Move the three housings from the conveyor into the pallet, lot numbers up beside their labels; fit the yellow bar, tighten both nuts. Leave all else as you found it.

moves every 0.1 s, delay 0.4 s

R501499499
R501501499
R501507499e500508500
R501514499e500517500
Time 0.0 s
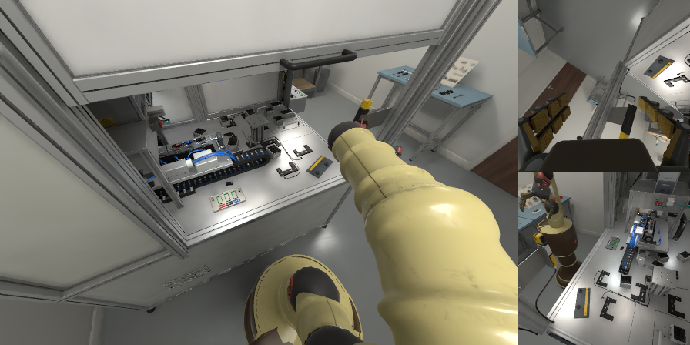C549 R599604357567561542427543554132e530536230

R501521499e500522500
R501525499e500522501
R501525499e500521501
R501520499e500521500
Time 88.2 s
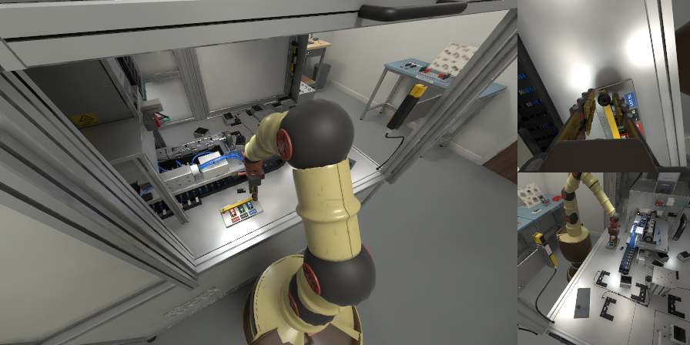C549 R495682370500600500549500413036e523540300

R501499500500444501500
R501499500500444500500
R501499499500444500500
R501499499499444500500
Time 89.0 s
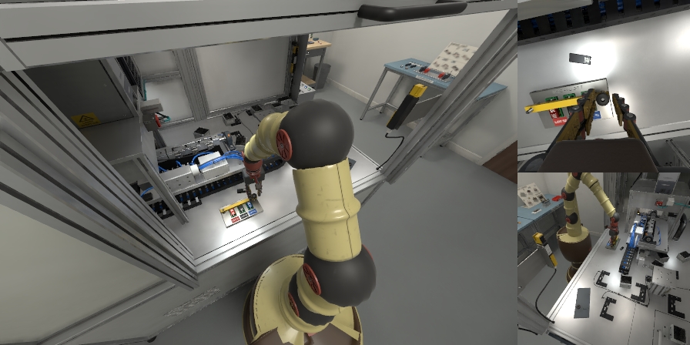C549 R495682370500600500581500559036e523541300

R501498499500444500500
R501498499500444500500
R501499499500444501500
R501499500499444501500
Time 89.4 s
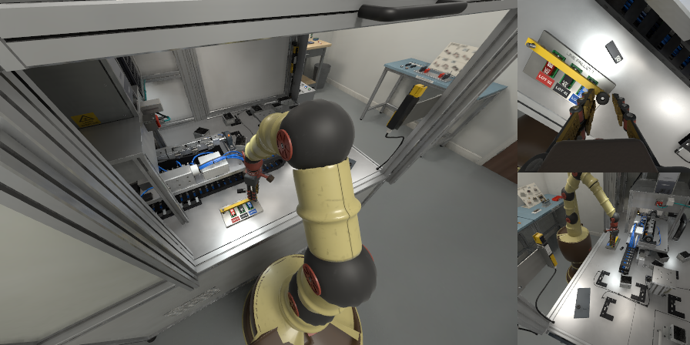C549 R495682370500600499520501598036e523541300

R501498500500444500500
R500498500500444500500
R501499498500444500500
R501499499499445501464
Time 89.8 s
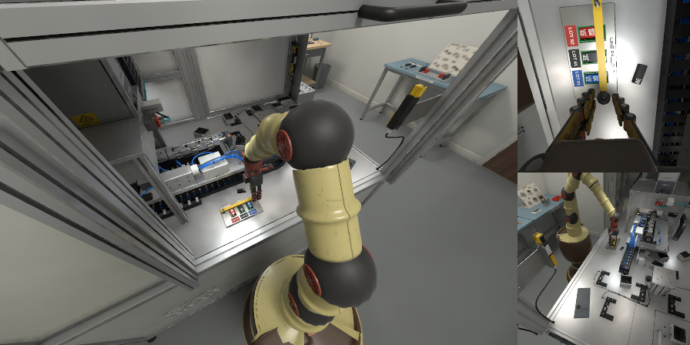C549 R495682370500600499432500573036e523541300

R501498499499461501500
R501498500500483500500
hold
hold
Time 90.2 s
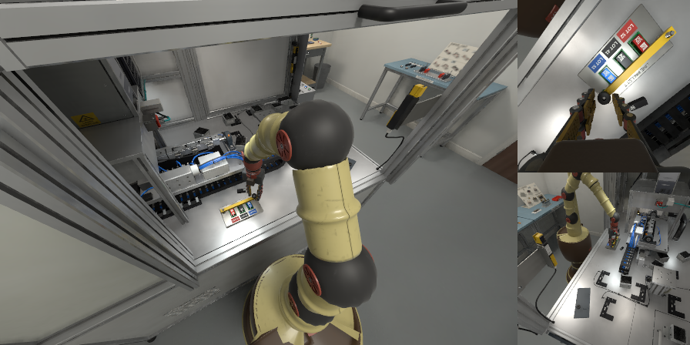C549 R495682370500600500400500498036e523541300

hold
hold
hold
R503498500500501500500
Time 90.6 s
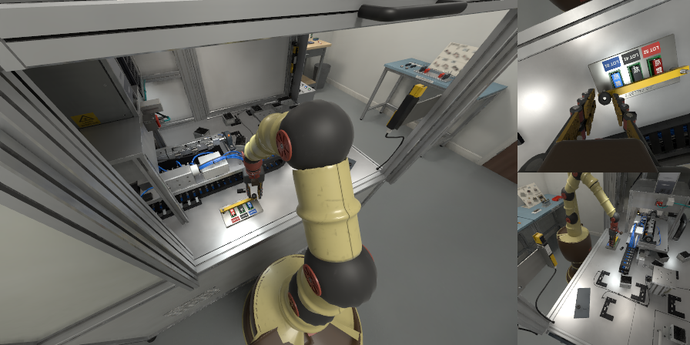C549 R495682370500600500401500483031e523541300

R503498500500517500500
R503498500501540500500
R503498500501553500500
R503498500500556499500
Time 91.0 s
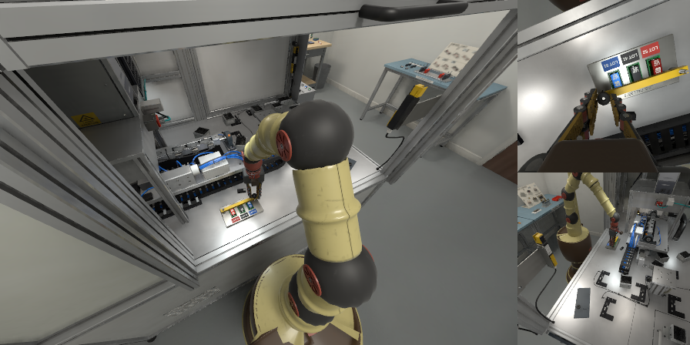C549 R495682370500600500401500484026e523541300

R502498500500557499500
R502498500500557499500
R502498500500557499500
R502498500501557499500
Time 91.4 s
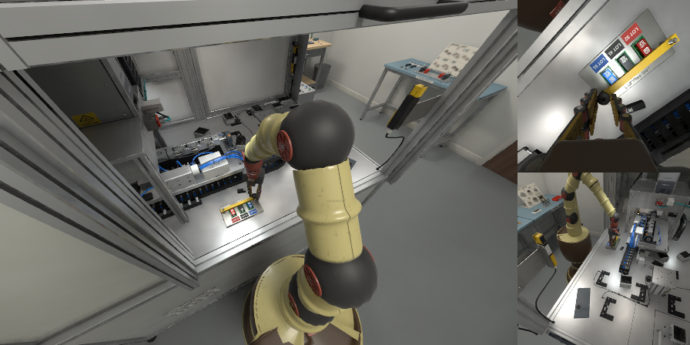C549 R495682370500600500413500550026e524541300

R502498500501557499500
R502498500501557500500
R502498500501557500500
R502498500501557500500
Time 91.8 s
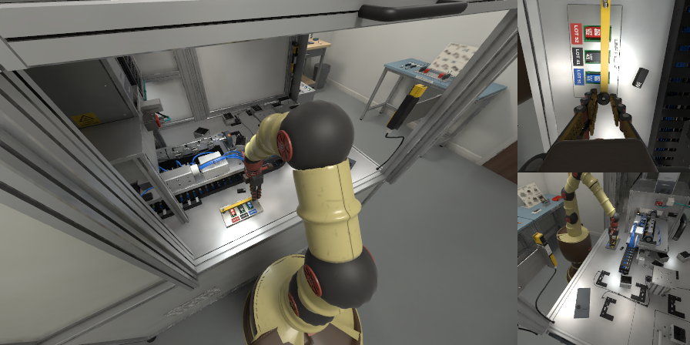C549 R495682370500600500480500598026e523541300

R502498501501557499500
R502498501501557499500
R502498501501557499500
R502499501501557499500
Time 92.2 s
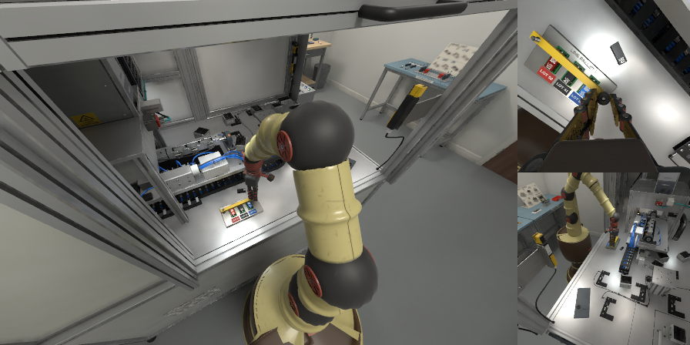C549 R495682370500600499560501580026e523541299

R502499501501557499500
R502499501501557499500
R502499501501557499500
R503499501501557499500
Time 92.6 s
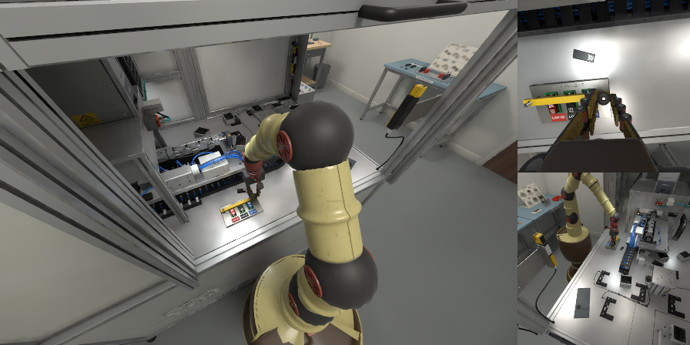C549 R495682370500600499600500509026e523541300

R503499501501557499500
R503499501501557499500
R503499501501557499500
R503499501501557499500
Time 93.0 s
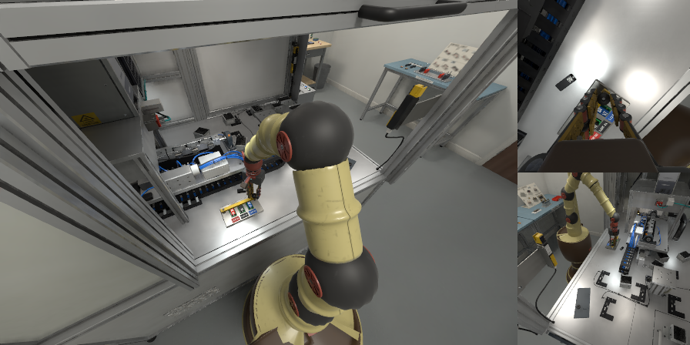C549 R495682370500600499580500440026e523541300

R503499501501557499500
R503499501501557499500
R503499500501557499500
R503499500501557499500
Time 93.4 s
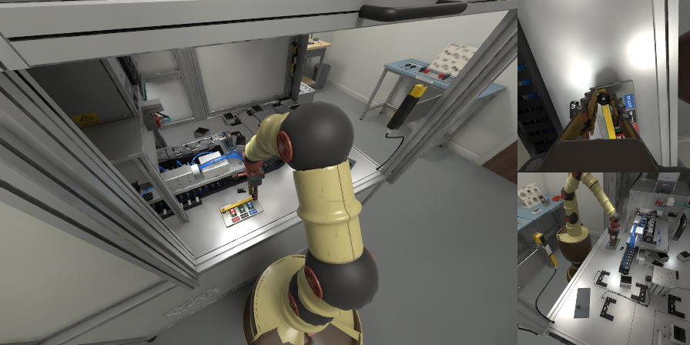C549 R495682370500600499497499400026e524541300

R503499500501541499500
Re495496510
R503498500500504498500
hold
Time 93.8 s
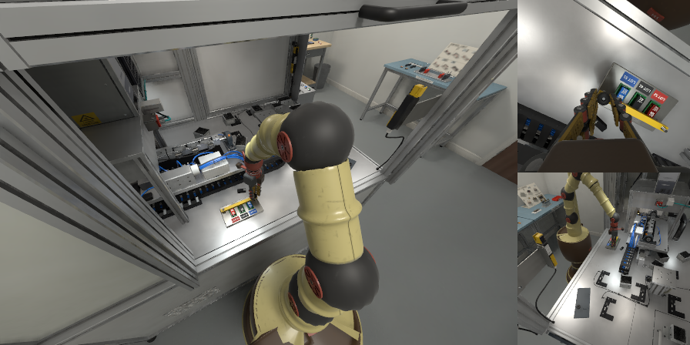C549 R495682370499600499424499435026e524541299

hold
R503498500501500500510
hold
hold
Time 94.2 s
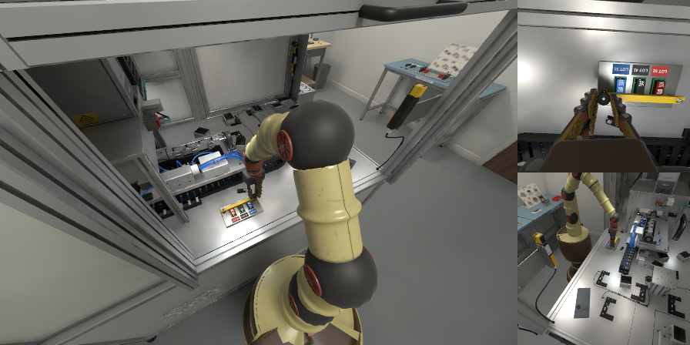C549 R495682370500600499415499448026e524541300

hold
hold
hold
hold
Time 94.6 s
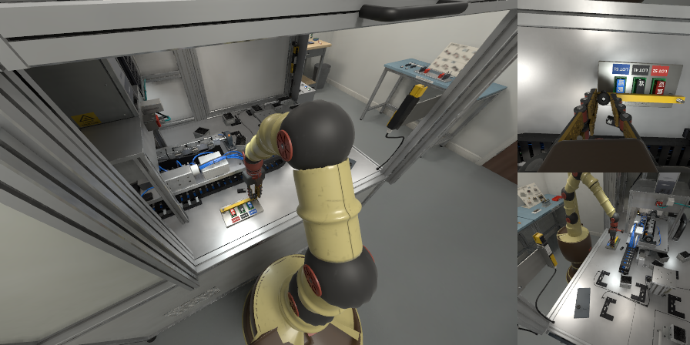C549 R495682370499600500415499448026e524541300

hold
hold
hold
R501487499
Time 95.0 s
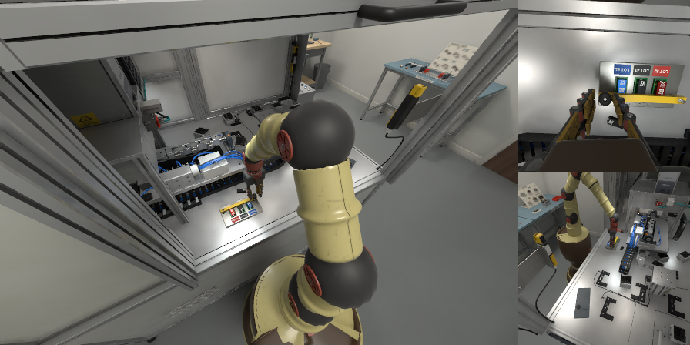C549 R495682370500600500415500448036e523541299

R503475500500498499540
R514468505503488497540
R527470511506476494540
R540480517509464491540
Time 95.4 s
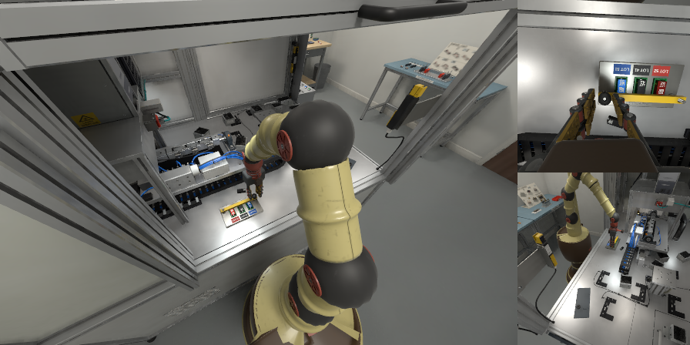C549 R495682370500600500415500448036e524540298

R548491522511456489540
R550497522510453487540
R550497522510453487540
R549497521508454487538
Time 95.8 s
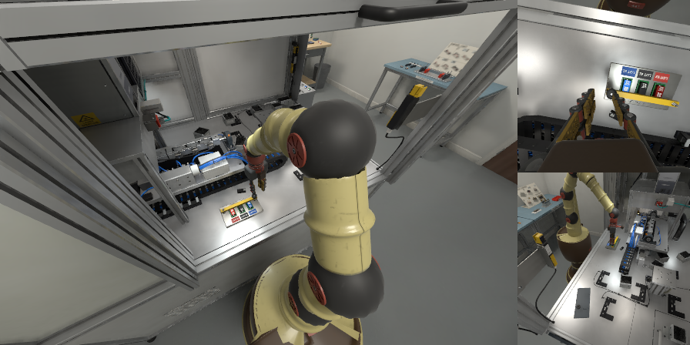C549 R505669375506599510437512423045e528536290

R548497520507455487500
R543498518505460487500
R538499515503465487500
R534499514502468488500
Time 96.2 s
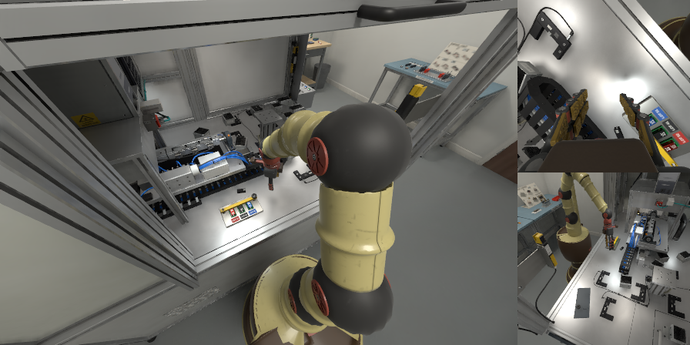C549 R526668385510595530503530405080e533535285

R534499514501469488500
R535498514501470487500
R536498514500469485500
R540499515499466483500
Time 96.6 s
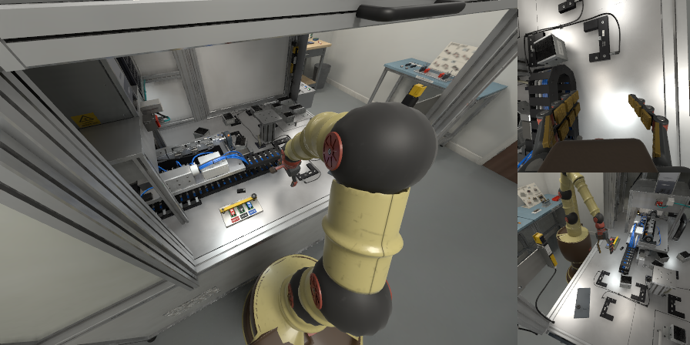C549 R541668392507592539553530421100e538534287

R544499517497462480500
R547501519496460477500
R548501520495458476500
R549501519493457476500
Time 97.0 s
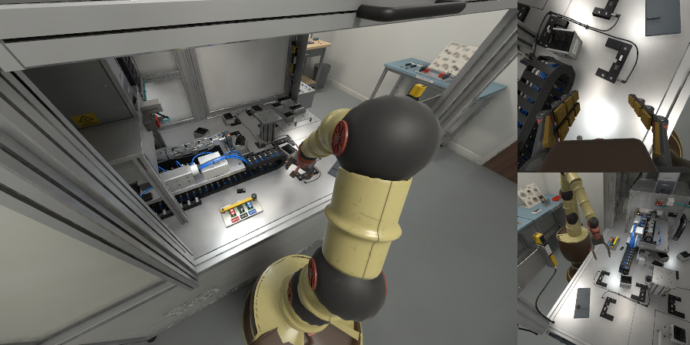C549 R556668398506590542588515455100e542535293

R550501519492457476500
R550502519491458477500
R549502520490457477500
R549502520489457477500
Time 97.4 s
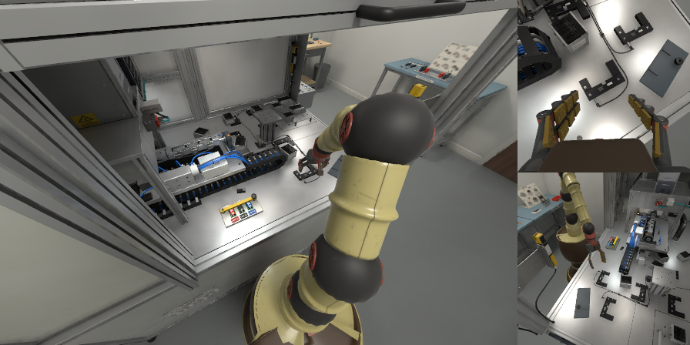C549 R579669408511591540595479523100e549539302

R549503519487458477500
R549503519486458477500
R549504519485457477500
R549503520484458477500
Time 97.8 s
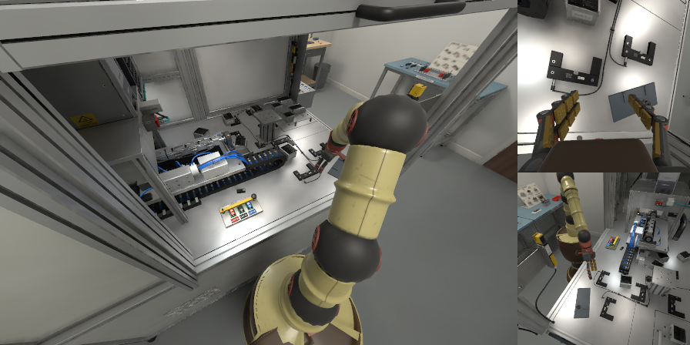C549 R598671416516592536558462572100e558546313

R548504520484460477500
R544510519487466481500
R538516518491474485500
R528517514495485491500
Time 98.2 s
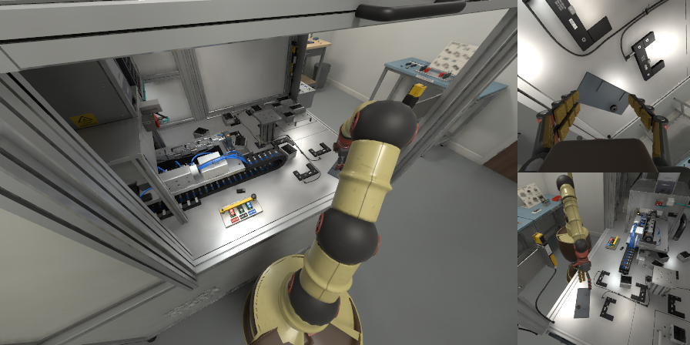C549 R619673424526592528490474596100e566555324

R516514509
R508508505500499498500
R503504502
R501501501
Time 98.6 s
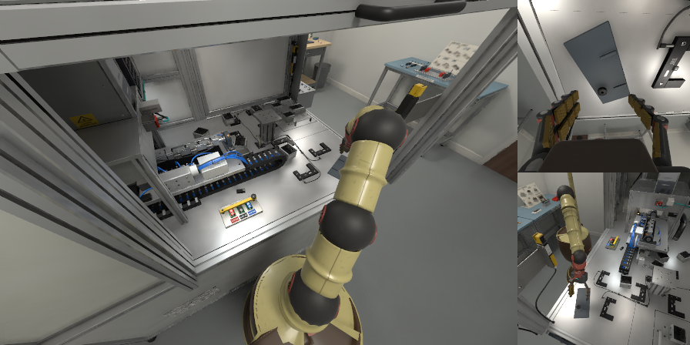C549 R638681433536590526443499582100e573565333

hold
hold
hold
hold
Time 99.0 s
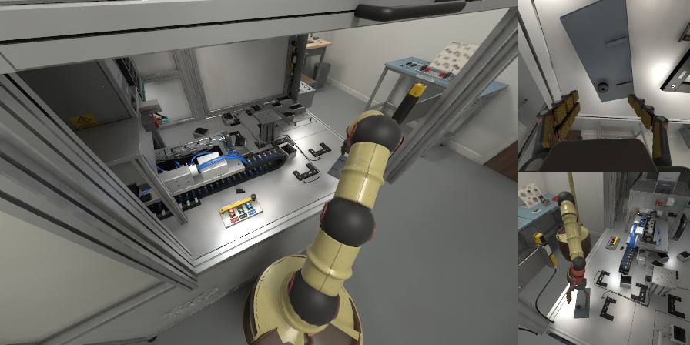C549 R641684435537589526442501581100e575568335

hold
R498497498
R498497497
R498497498
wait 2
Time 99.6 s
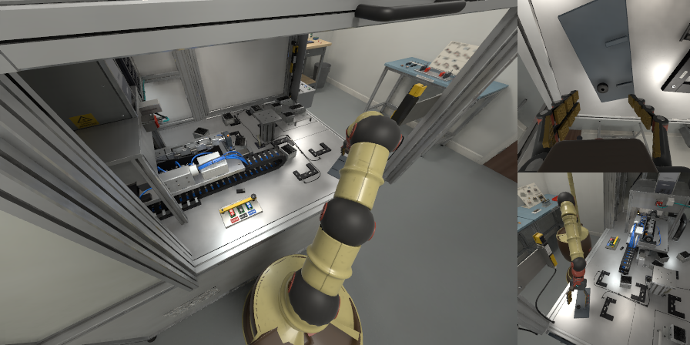C549 R641684435537589526442500582100e575568335

hold
hold
hold
R501499498501500500460
R502501499501500500460
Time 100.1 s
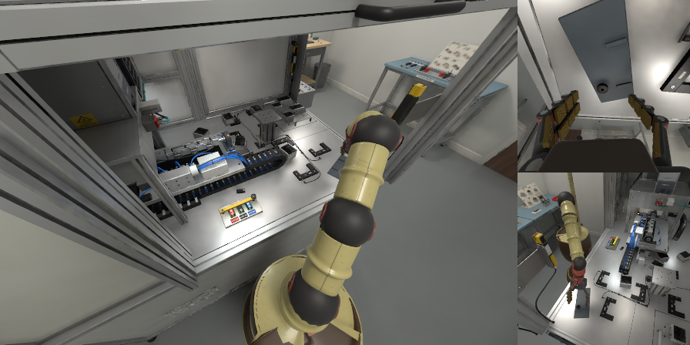C549 R640684435537589526442500582100e575568335

R502502499500500500460
R502502500
R503502500
R503502500501500500460
R503502500501500500460
R502503500500500499460
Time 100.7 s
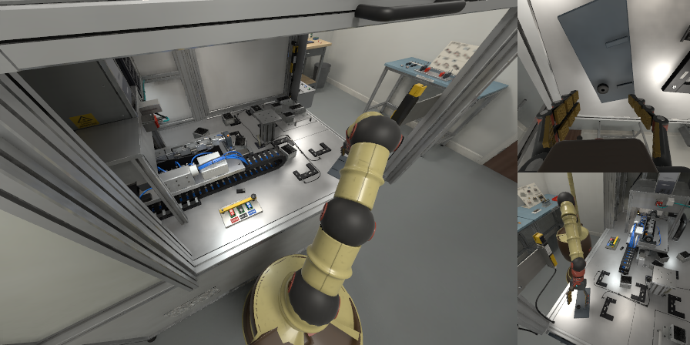C549 R641685435537589526442500582095e575569336

R501505499500500499467
R500507499
R500507498
R499505498
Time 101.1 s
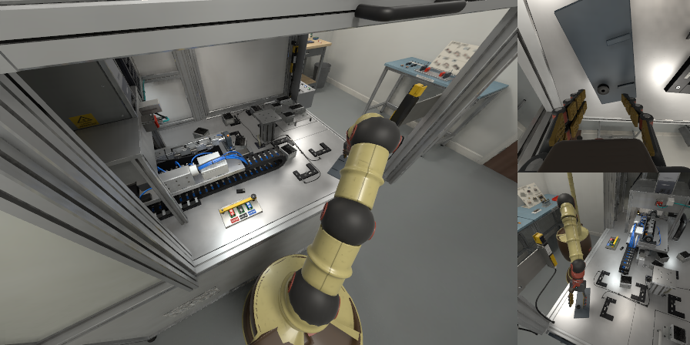C549 R643687436537589526442500582061e576571337

hold
hold
hold
R500498499500500500463
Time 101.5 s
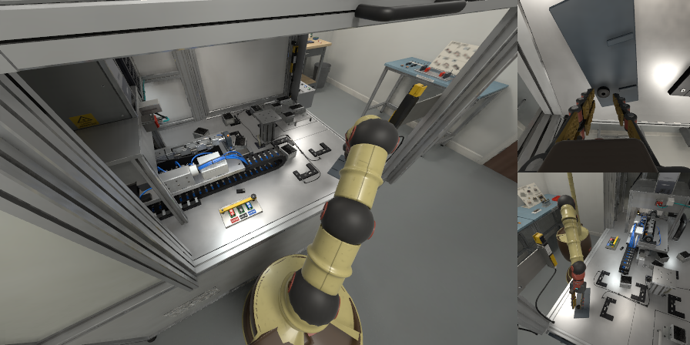C549 R643690436537589526442500582037e577572337

hold
hold
hold
hold
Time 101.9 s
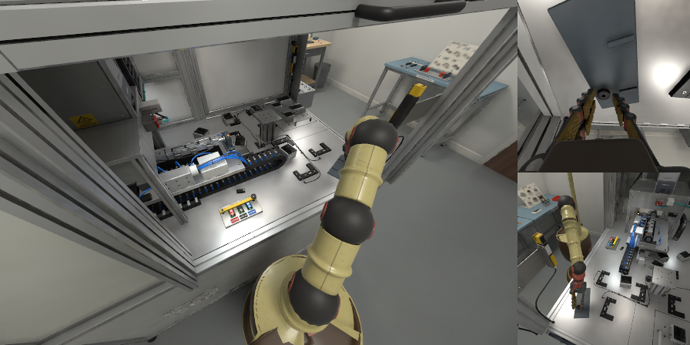C549 R643691436537589526442500582037e577573338

hold
hold
hold
hold
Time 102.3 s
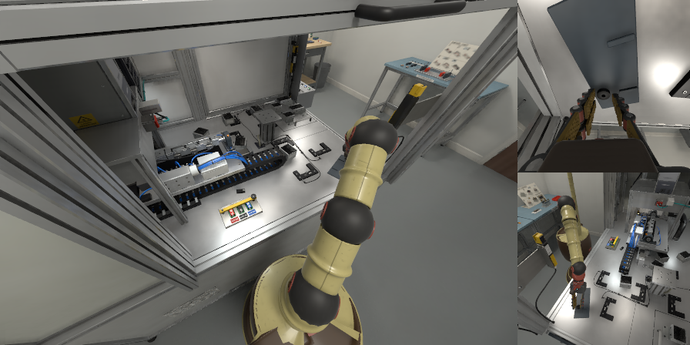C549 R643691436537589526442500582027e577573338

hold
hold
hold
R498487497
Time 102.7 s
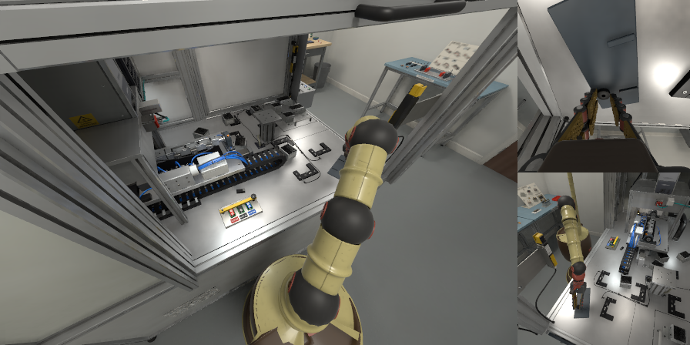C549 R643691436537589526442500582026e577573338

R495475495
R485464489
R474462482500499501500
R463467478501497502500
R456477477501494502500
R451487476501491503500
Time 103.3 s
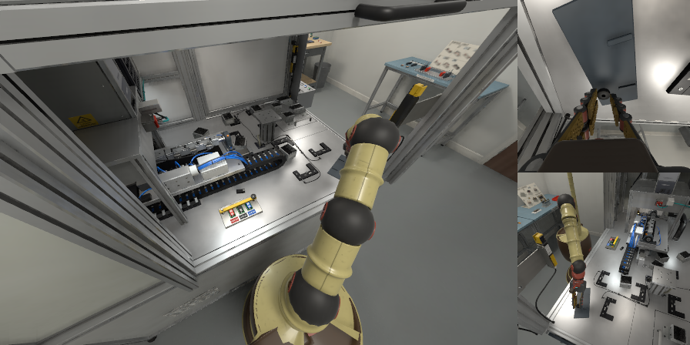C549 R641685434538589526442500581026e574566333

R449492477502490504500
R448495476502490504500
R448495476502489504500
R447495476502489504500
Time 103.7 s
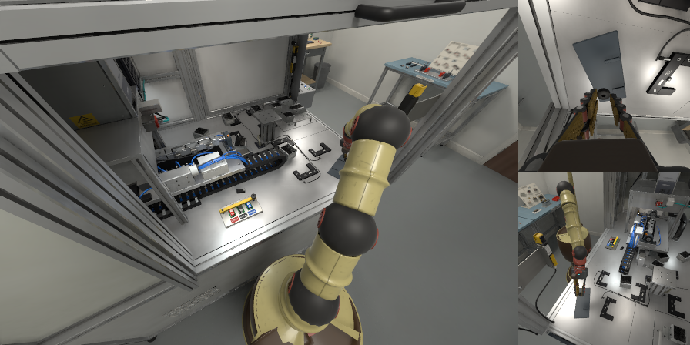C549 R622672425533589532435497576026e564553322

R448495476502489503500
R448496476501489503500
R448496476501490503500
R447497476501490503500
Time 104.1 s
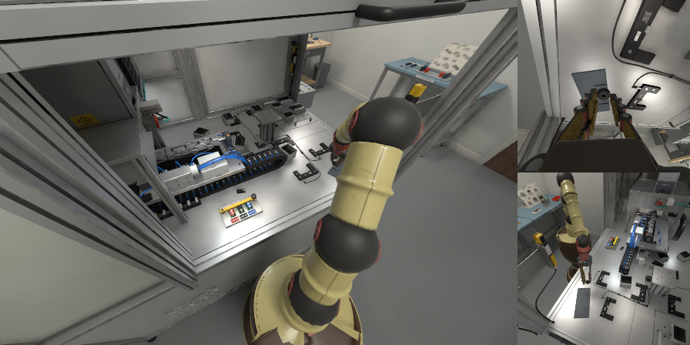C549 R600670415524589539425491565026e556544310

R447497476501489503500
R447496476500489503500
R447496476500489502500
R447497476500490502500
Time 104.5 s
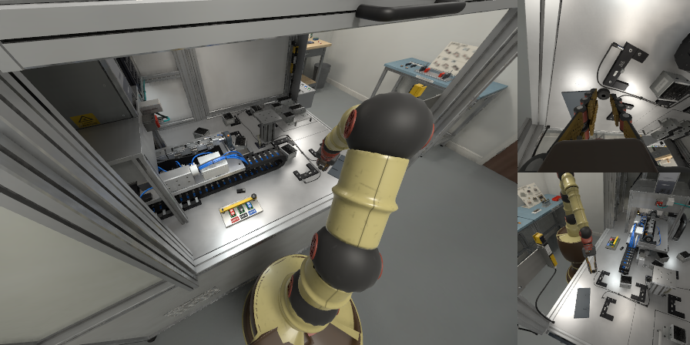C549 R578669405515588544416488553026e548538299

R447498476500490502500
R447498477500490502500
R447498476500489501500
R447498476499489501500
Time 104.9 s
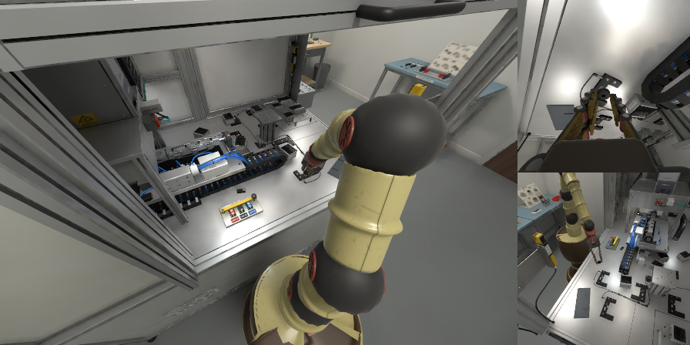C549 R559668397508588547410486541026e541534288

R447498476499490500500
R447498476499490500500
R447498476500490500500
R447499476500491499500
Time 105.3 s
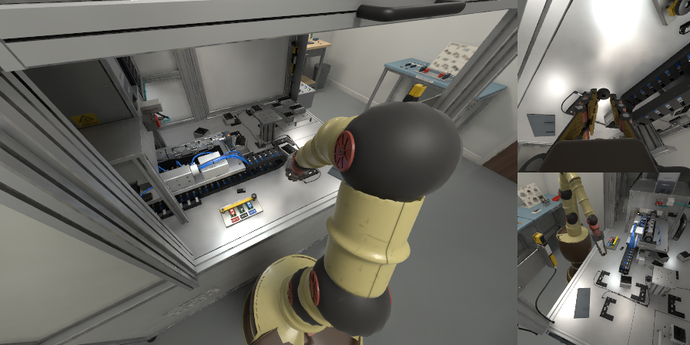C549 R535668386499588547405485526026e537532279

R447500476500491498500
R447501476499490498500
R447501476499490498500e492499501
R448501476500490498500e491499504
